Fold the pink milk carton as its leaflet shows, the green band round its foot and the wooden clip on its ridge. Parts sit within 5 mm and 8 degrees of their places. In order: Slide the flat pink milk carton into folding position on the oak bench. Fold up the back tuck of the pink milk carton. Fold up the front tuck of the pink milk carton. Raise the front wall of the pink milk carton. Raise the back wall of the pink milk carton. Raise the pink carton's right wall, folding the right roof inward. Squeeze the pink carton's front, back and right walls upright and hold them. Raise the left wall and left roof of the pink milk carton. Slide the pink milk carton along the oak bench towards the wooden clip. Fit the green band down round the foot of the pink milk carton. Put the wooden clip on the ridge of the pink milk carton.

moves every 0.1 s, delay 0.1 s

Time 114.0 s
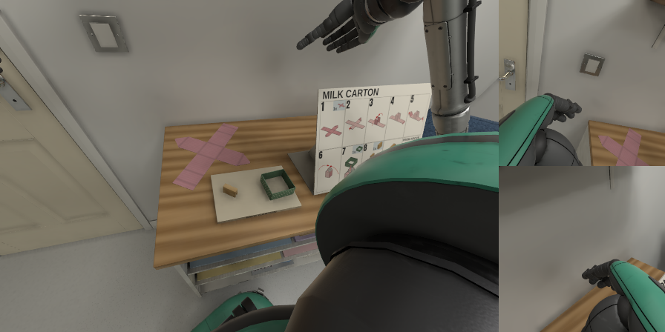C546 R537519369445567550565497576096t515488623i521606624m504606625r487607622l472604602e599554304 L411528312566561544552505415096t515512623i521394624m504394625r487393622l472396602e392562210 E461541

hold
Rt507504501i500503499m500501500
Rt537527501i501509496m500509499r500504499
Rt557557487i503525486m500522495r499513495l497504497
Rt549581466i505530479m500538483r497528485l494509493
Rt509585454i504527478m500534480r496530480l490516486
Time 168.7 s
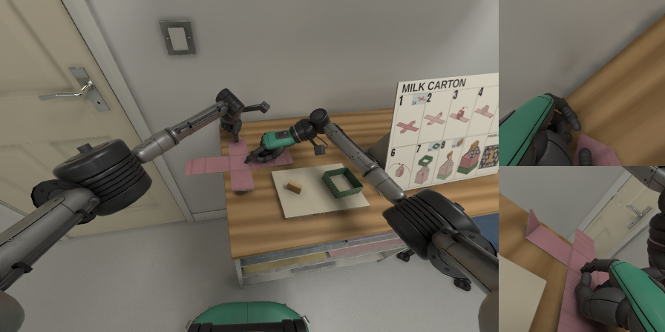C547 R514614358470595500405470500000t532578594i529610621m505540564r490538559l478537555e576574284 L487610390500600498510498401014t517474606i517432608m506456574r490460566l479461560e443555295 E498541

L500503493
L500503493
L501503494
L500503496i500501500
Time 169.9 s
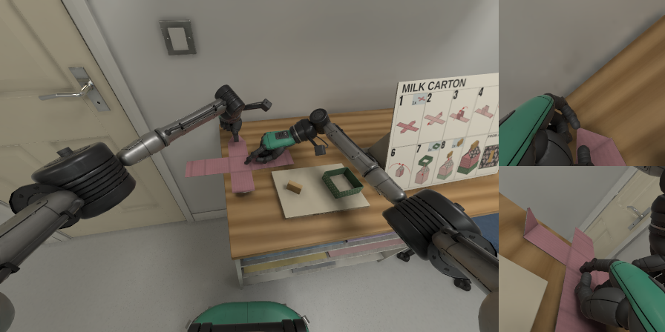C547 R514614358470595499405470499000t532578594i531610621m505540564r490538559l478537555e577574284 L488603384500600499512499401009t518468605i517432606m506456572r490460564l479461557e434555294 E498541

L504500481504501500500t500502501i500501501m500500497r500500497l500500498
L502503483504500500500t499507502i499496503m500501503r500499503l500500502
L501504486503500500500m500500505l500501503
L500502495
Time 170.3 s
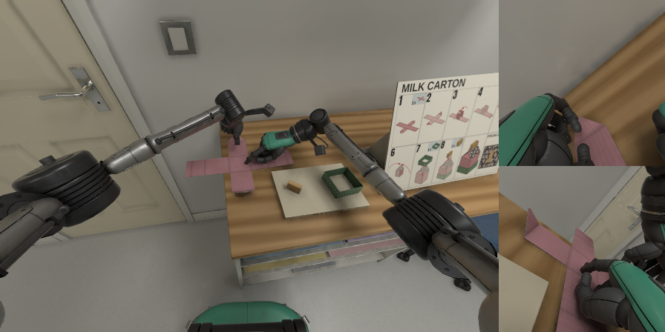C547 R514614358470595499405470499000t532578594i530610621m505540564r490538559l478537555e577574284 L489603377500600505511505401010t517471606i517434607m506457571r490460563l479461557e428559291 E498541

Ri498487504 L500497505498500500500i500499500r500500502l500500502
L499495513496500500500t500501500
L498495517495500500500
Ri497488504 L498493518495500499500
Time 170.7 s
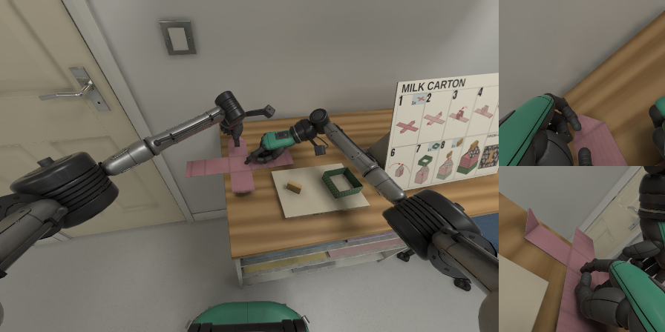C547 R514614358470595499405470499000t532578594i530610621m505540564r490538559l478537555e577574284 L489602379500600502511502401014t517473606i517432608m506456574r490459566l479461560e431557293 E498541

L498491517495500499500
L498491517493500499500
L498493516491500499500
L499496510
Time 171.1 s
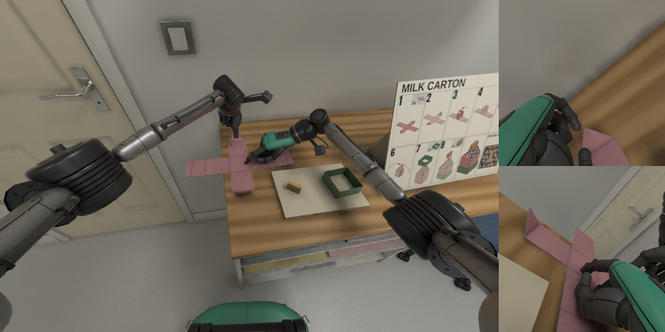C547 R514614358470595499405470498000t532578594i529610622m505540564r490538559l478537555e577574284 L488598385501600493511493401014t517474606i517432608m506456574r490459566l479461560e440551296 E498541

L500499504
hold
hold
Ri498487503
